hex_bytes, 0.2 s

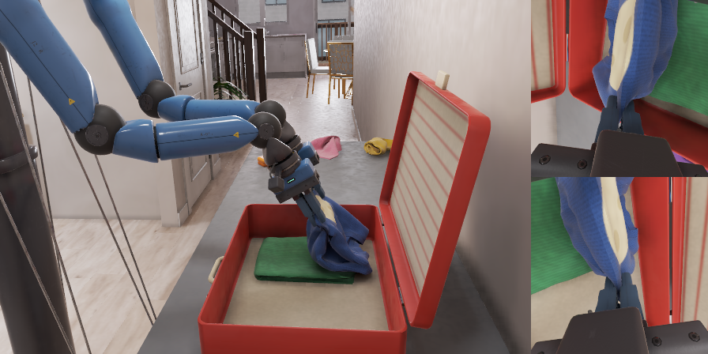R 94 422 948, 48 87 -5, 87 -49 -10, 8. L 109 422 1089, 48 87 -5, -87 49 10, 9. Base. Camera 574, -1 32 95, 100 4 0

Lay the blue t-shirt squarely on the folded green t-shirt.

7FB7178407E080B803F1F8008E98478167FC805F03800800800
